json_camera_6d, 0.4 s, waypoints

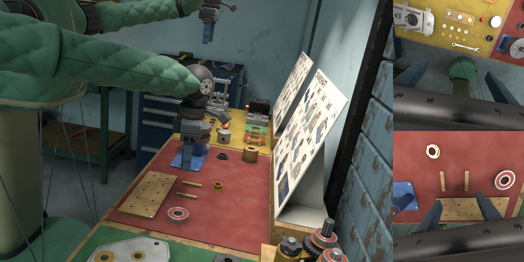R -25 76 874, -11 93 35, -1 35 -94, 66. L 46 -367 1330, -11 93 35, -19 32 -93, 110. Base. Camera 475, 11 -93 -35
{"right": {"position": [-0.025, 0.076, 0.874], "rotation": [0.994, 0.105, 0.034, -0.005, 0.351, -0.936], "gripper": 0.066}, "left": {"position": [0.046, -0.367, 1.330], "rotation": [0.975, 0.167, -0.146, -0.195, 0.324, -0.926], "gripper": 0.110}, "base": [0.000, 0.000, 0.000]}

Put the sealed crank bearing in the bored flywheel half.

{"right": {"position": [-0.041, 0.160, 0.784], "rotation": [0.975, 0.168, -0.143, -0.191, 0.319, -0.928], "gripper": 0.066}, "left": {"position": [0.046, -0.367, 1.329], "rotation": [0.975, 0.167, -0.147, -0.195, 0.324, -0.926], "gripper": 0.110}, "base": [0.000, 0.000, 0.000]}
